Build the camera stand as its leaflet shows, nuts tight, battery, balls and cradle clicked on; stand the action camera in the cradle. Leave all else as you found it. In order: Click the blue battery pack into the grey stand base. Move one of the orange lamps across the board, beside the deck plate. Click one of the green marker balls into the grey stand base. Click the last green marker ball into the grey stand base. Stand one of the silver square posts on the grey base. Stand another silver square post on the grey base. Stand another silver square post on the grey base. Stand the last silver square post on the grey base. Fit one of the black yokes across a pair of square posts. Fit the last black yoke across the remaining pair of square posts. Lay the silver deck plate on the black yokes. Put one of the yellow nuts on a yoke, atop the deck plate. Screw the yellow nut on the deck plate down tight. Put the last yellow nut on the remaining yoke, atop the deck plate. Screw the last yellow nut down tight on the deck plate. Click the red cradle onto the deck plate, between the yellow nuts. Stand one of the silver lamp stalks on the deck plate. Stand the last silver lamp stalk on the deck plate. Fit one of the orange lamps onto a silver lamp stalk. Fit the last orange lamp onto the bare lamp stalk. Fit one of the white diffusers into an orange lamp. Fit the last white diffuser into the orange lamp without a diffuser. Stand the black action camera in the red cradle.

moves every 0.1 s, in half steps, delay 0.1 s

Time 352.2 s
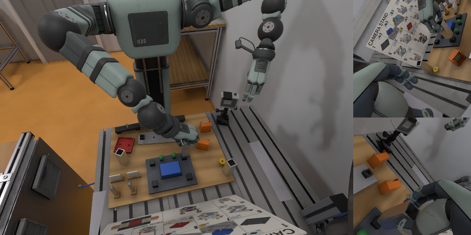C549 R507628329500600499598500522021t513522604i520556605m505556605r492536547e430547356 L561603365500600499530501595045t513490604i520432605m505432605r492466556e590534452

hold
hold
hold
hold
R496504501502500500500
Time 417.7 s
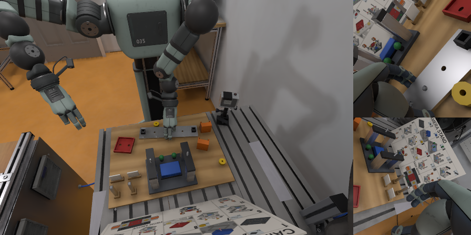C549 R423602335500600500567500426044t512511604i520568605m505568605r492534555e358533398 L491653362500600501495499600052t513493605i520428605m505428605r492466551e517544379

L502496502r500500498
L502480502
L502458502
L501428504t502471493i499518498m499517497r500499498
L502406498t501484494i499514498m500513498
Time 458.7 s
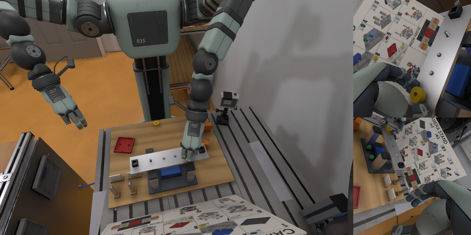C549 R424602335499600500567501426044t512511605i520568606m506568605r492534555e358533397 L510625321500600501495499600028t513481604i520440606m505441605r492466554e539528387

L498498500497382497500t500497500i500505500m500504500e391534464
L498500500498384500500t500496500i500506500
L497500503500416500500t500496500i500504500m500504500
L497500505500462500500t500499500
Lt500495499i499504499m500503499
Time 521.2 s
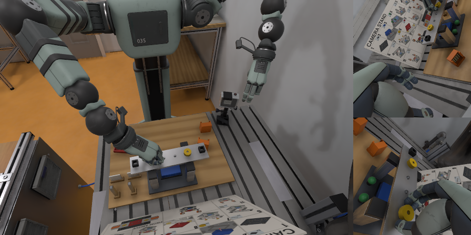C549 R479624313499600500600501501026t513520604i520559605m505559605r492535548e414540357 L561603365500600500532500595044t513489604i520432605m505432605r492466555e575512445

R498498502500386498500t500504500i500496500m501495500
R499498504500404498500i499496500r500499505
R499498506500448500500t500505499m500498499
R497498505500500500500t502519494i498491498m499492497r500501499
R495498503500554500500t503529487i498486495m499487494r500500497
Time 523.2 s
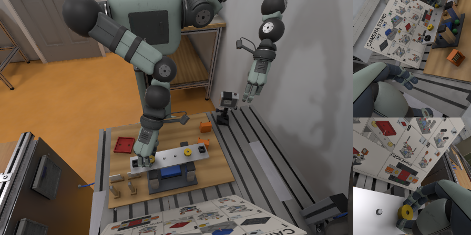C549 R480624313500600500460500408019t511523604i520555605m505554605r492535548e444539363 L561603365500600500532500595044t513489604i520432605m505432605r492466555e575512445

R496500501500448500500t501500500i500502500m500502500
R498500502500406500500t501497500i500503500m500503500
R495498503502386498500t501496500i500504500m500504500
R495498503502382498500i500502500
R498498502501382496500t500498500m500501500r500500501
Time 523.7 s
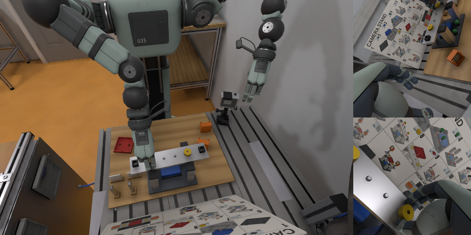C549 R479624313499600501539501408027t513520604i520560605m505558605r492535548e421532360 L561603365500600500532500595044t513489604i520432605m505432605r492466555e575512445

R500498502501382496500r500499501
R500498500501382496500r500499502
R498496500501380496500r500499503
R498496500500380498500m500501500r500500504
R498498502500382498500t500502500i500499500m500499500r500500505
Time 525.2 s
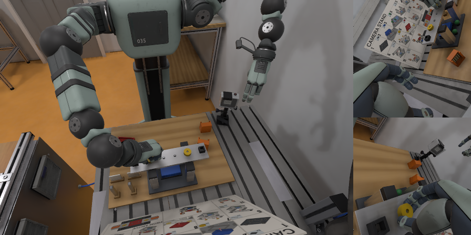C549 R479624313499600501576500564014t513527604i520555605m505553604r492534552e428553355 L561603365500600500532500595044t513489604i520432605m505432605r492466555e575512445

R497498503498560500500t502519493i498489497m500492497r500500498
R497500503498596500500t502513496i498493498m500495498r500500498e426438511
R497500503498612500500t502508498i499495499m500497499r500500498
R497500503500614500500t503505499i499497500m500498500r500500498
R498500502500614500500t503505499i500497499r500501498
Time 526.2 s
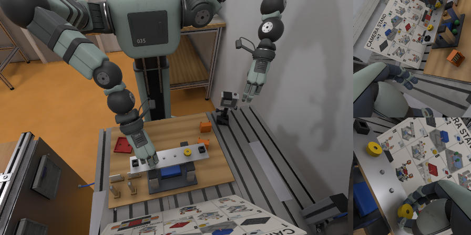C549 R479624314501600501533501406016t513525604i520555605m505554605r491535547e421533360 L561603365500600500532500595044t513489604i520432605m505432605r492466555e575512445

R502500500500616502500t504522492i498488497r500501500
R502500500500602502500t502514496i499493498m500494498
R500500502500558502500t501503499i500499500m501500500r501500500
R500500502500516500500t500499500i500501500m501502500r500499500
R498502502500498500500i500502500
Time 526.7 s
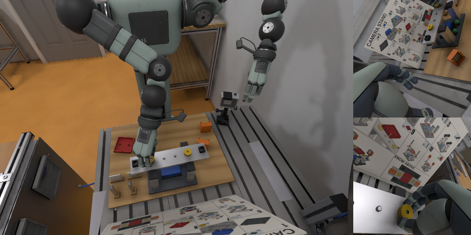C549 R479624313500600500466500406017t512524604i520555605m505554605r492536547e441537363 L562603365500600500532500595044t513489604i520432605m505432605r492466555e575512445

R498500502500482500500t501499500m500501500e483500494
R500500502500446500500i500502500m500502500
R500500502500412500500t501498500i500503500m500503500
R495500503500398498500i500502500m500503500
R495498503500396498500i500501500
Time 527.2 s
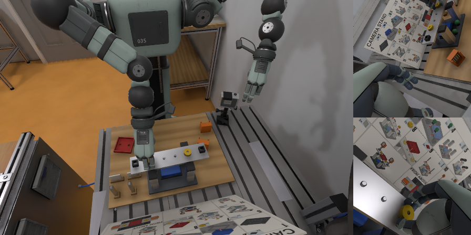C549 R479624313500600500523500403023t513522604i520559605m505557605r491535547e425533361 L561603365500600500532500595044t513489604i520432605m505432605r492466555e575512445

R496498501500394498500i500499500
R498498500500394498500t500498500i500499500m500501500r500499504
R500498500500394498500i500501500e459528491
R498498500500394498500i500501500r500499504
R498498500500396498500r500500504
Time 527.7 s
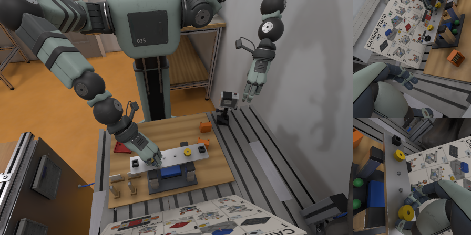C549 R479624313500600500594500467026t513520604i520559605m505559605r491534551e410537359 L561603365500600500532500595044t513489604i520432605m505432605r492466555e575512445

R498498502500396498500t500499500m500501500r500500504
R498498502500396498500
R498498502500398498500t500501500i500498500m500499500r500500502
R497500503500402500500t500504500i500496500m500496500
R497500503500410500500i500496500
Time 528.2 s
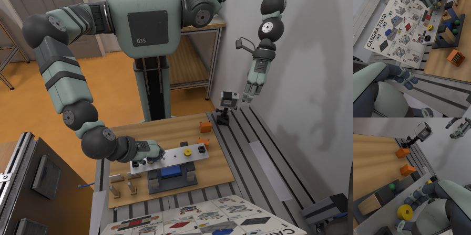C549 R479624313501600500581500559024t513521604i520558605m505558605r491534555e426550355 L561603365500600500532500595044t513489604i520432605m505432605r492466555e575512445

R497498503500444500500i500496500m500496500
Rt500502500i500499500m500499500
R495496505500498500500t501515496i499493498m500494498r500500499
Rt502525490i498488496m499489495r500500497
R497498503
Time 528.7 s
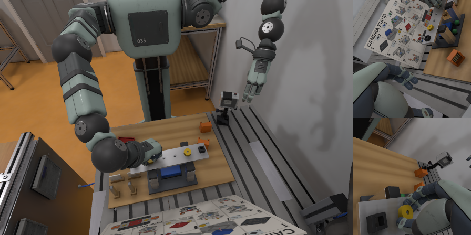C549 R479624313500600500563500577016t513526604i520554605m505555605r491534554e432558355 L561603365500600500532500595044t513489604i520432605m505432605r492466555e575512445

R500498502500502500500t502522492i498487496m500488495
R499498504500514500500t501520492r500500498
R497498503500530502500i498488496r500500498
R495498503500536502500m499489496r500500498
R495498503500538500500t503521492i499490497r500501498
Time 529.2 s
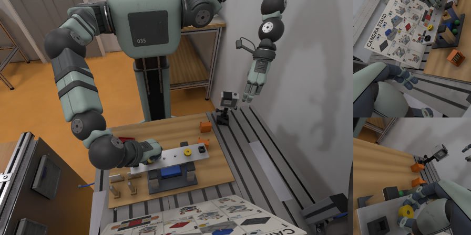C549 R479624313499600500576500565015t512526604i520553605m506555605r491534551e428552355 L561603365500600500532500595044t513489604i520432605m505432605r492466555e575512445

R497498503500538500500
R498498502500538500500m500488495r500501498
R498498502500536500500
R498498502500536500500e467486503
R498498502500538500500t504522491i498489496r500501498
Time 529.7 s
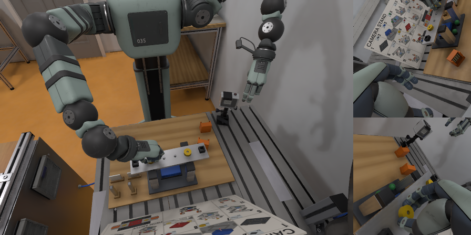C549 R479624313500600501595500531015t512526604i521553605m506555605r491535548e419545356 L561603365500600500532500595044t513489604i520432605m505432605r492466555e575512445

R498498502500538500500
R498500502500536500500t504523491m499487495
R498500502498536500500
R498498502500538500500t505524490i497489496m499487494
R498500502500538500500
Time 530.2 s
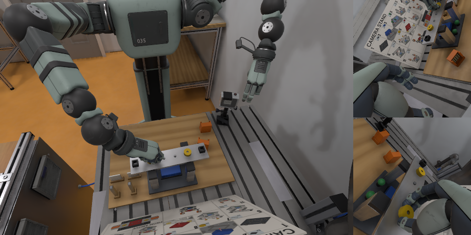C549 R479624313500600501600500495015t512526604i520553605m505555605r491536547e412541357 L561603365500600500532500595044t513489604i520432605m505432605r492466555e575512445

R498500502500536500500
R498500502500536500500
R498500502500538502500
R498500502500538502500
R498500502500538500500
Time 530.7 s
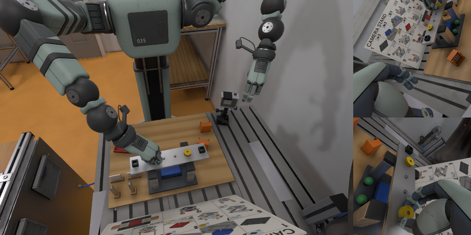C549 R479624313500600501594501465015t511526604i520552605m505555605r491536547e409538359 L561603365500600500532500595044t513489604i520432605m505432605r492466555e575512445

R496500501500538500500
R496500501500536500500
R498500502498536500500t508524490m499486494
R498500502500528500500
R496500499500518500500
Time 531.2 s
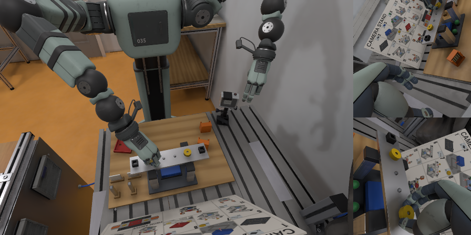C549 R479624314500600501577500436014t509527603i520552605m504555604r491536547e410536359 L561603365500600500532500595044t513489604i520432605m505432605r492466555e575512445

R496500499500514502500
R496500501500514502500t510524490
R496500499500514500500
R496500499500512500500
R496500501500512500500
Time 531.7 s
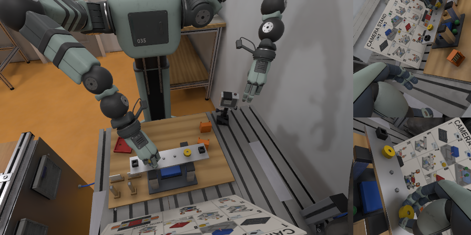C549 R479624314500600500569500428014t510527603i520552605m504554604r491536547e411535360 L561603365500600500532500595044t513489604i520432605m505432605r492466555e575512445

R496500501500514500500
R498500502500514500500
R498500502500514500500t511524489i497488495
R496500501500512500500
R496500499500512502500
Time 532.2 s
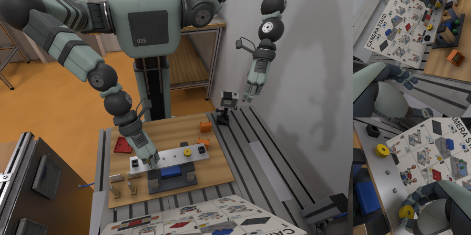C549 R479624314500600500561500420014t510527603i520552605m504554604r491536547e413534360 L561603365500600500532500595044t513489604i520432605m505432605r492466555e575512445

R496500499500514502500
R496500501500514500500
R496500501500514500500
R496500499500514500500
R496500499500514500500t512524489m501487494
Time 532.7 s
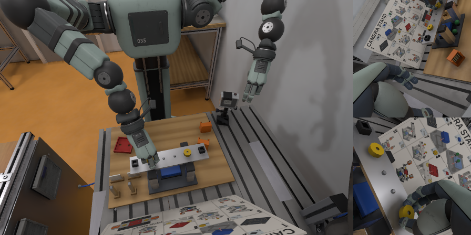C549 R479624314500600500550500413014t510527603i520552604m504554604r491536547e416534360 L561603365500600500532500595044t513489604i520432605m505432605r492466555e575512445

R496500501500514500500
R496500501500514500500e509506498
R496500501500514500500
R496498501500496500500
hold
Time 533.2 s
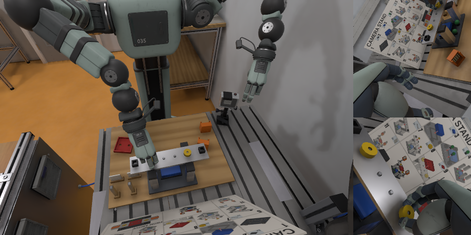C549 R479624314500600500545500411014t511526603i520552604m505555604r491536547e417534360 L562603365500600500532500595044t513489604i520432605m505432605r492466555e575512445

hold
R498498502500502500500t512525489i497487495
hold
Rt508517494i498491497m500491496
Rt502504499i499498499m500498499
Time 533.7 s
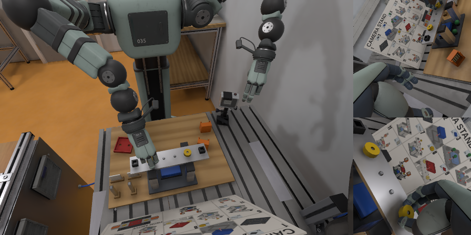C549 R479624314500600500546500411014t512526603i521552604m505555604r491536547e416534360 L561603365500600500532500595044t513489604i520432605m505432605r492466555e575512445

Rt499500500i500501500m500501500
Rt500499500
Ri500501500
Rt501499500i500501500m500501500
Rt501498500i499503500m500502500
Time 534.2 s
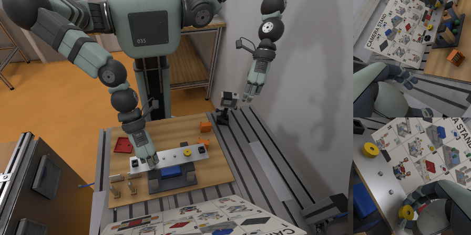C549 R479624314500600500546500411019t511524604i521555605m505557605r491536547e417534360 L561603365500600500532500595044t513489604i520432605m505432605r492466555e575512445

Ri499503500m500503500
R495494505t501498500i499503500
R490476510500502500500t501494500i500506500m500505500r500499503
R476460524500508500500i500506500r500498505
R448462550500520500500i499505500m500502500r500498506
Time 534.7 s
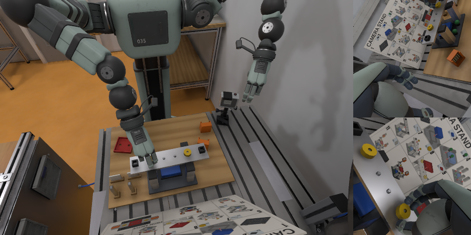C549 R477620316500600500544500410031t512519604i520562605m505562605r491535549e414530362 L561603365500600500532500595044t513489604i520432605m505432605r492466555e575512445

R425474574500532500500t501497500i499502500m500501500r500499505
R413488581500542500500t500494500i500504500m500504500r500500504
R413502581500546500500t500491501i500507501m500507501
R415518580500546502500t500489500i500510500m500510500
R423540573500542502500t500489500i500511500m500511500
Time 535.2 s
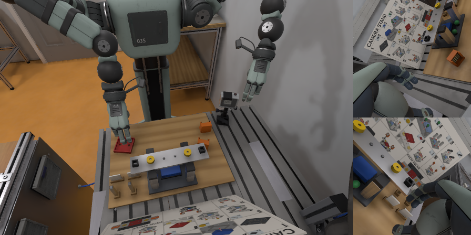C549 R455618337500600500507500400048t512509604i520570606m505569605r491534555e409521368 L561603365500600500532500595044t513489604i520432605m505432605r492466555e575512445

R443572555500530500500t500489500i500511500m500512500
R464596535500518500500t500488500i500511500m500512500
R480602516t501488500i500510500m500511500
R492592507e531582462
R497566503500502500500e518564473
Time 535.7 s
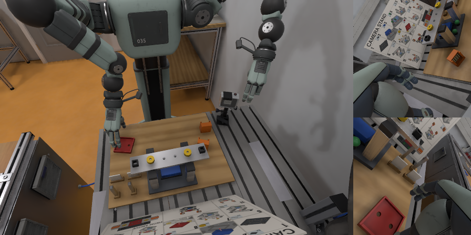C549 R446642345500600500492500400080t513492604i520587605m505586605r491534555e420537359 L561603365500600500532500595044t513489604i520432605m505432605r492466555e575512445

R499540504t500499500
R499516504500500500500
hold
hold
hold
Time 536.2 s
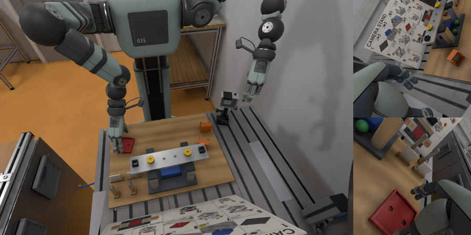C549 R447647345500600500491500400080t513491604i520587605m505587605r491534555e422542357 L561603365500600500532500595044t513489604i520432605m505432605r492466555e575512445

R496512499
R497524497500498500500t500502501i500497501m500498500
R496526499t500505501i500494501m500495500
R496520501t500508501i500491501m500492500
R498510502t500510500i500490500m500490500
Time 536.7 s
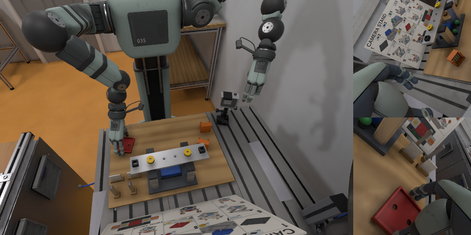C549 R446652344500600500492500400073t513496605i520581606m505583605r491534555e422546356 L561603365500600500532500595044t513489604i520432605m505432605r492466555e575512445

Rt500504500i500498499m500495500
Rt500498500i500503500m500495500
Rt500506501i500499500m500497500
R500498502t500516501i499493501m500494500r500500498
R498484502t500524500i499489500m500491499
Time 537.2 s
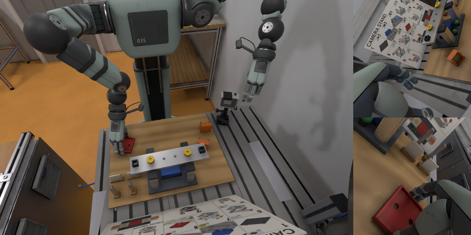C549 R446652344500600500492500400066t513499605i520578606m505578605r491534555e422546356 L561603365500600500532500595044t513489604i520432605m505432605r492466555e575512445

R498466502t500521500r500500498
R498438502i500490500m500489499r500500498
R500416502t501520500r500500498
R502400500r500500498e468418536
R507396497r500500498e462418543
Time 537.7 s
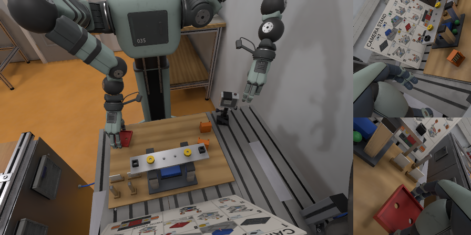C549 R447634344500600500492500400065t513501605i520578605m505578605r491534551e417530361 L561603365500600500532500595044t513489604i520432605m505432605r492466555e575512445

R528406484500494502500e475434542
R554424469500488502500r500501498
R575450455500484500500
R589472450500482500500
R593488447500482500500r500501498
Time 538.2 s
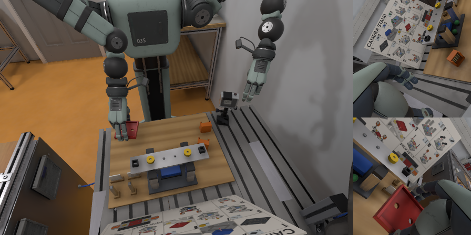C549 R463617335499600500503500400065t513501605i520578605m505578605r491535549e418520368 L561603365500600500532500595044t513489604i520432605m505432605r492466555e575512445

R593496447500480498500
R593500449498480498500
R589502448498482500500
R580508452498486500500
R568514461498490498500
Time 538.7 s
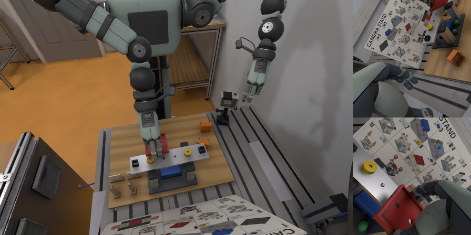C549 R490618319499600500521500402065t513501605i520578605m505578605r491536547e433527365 L561603365500600500532500595044t513489604i520432605m505432605r492466555e575512445

R542522476
R517522489
R502514498
hold
hold
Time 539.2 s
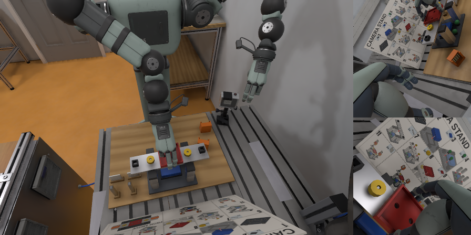C549 R494622316500600499522499402065t513501605i520578605m505578605r491536547e438532364 L561603365500600500532500595044t513489604i520432605m505432605r492466555e575512445

hold
hold
R498502502502498502500t502520500i499490501
R496508501
R496510501500500502500
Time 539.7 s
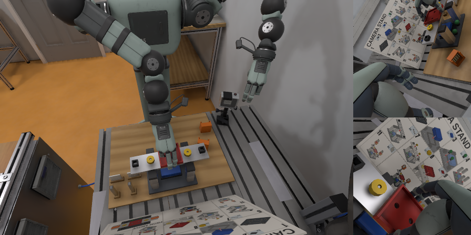C549 R494623316499600500523500403065t513501605i520578606m505578605r491536547e439533364 L561603365500600500532500595044t513489604i520432605m505432605r492466555e575512445

R498508502
R498506502
R498506502
R498506502
R498508502
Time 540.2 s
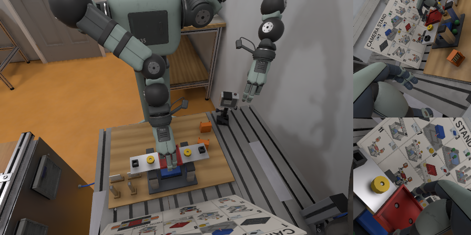C549 R494624316499600499522500403065t514501605i520578606m505578605r491536547e439534363 L561603365500600500532500595044t513489604i520432605m505432605r492466555e575512445

R498498502
hold
hold
hold
hold
